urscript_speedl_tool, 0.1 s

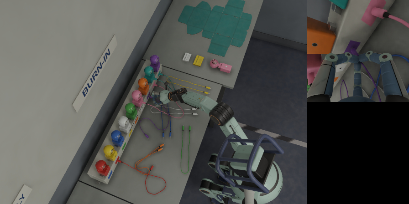R -81 1828 1020, -78 57 27, 52 82 -23, 0, tips 0 -5 131, 8 5 133, -9 4 133. Base. Camera 1868, -4 88 47, 100 4 0

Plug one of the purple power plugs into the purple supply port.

speedl(in_tool([0.003, -0.012, 0.029, 0.00, 0.00, 0.00]), a=5)
rq_move(255)
set_thumb([0.000, 0.019, -0.014])
set_index([-0.010, -0.006, -0.010])
set_middle([0.010, -0.006, -0.010])
set_base([0.000, 0.000, 0.00])
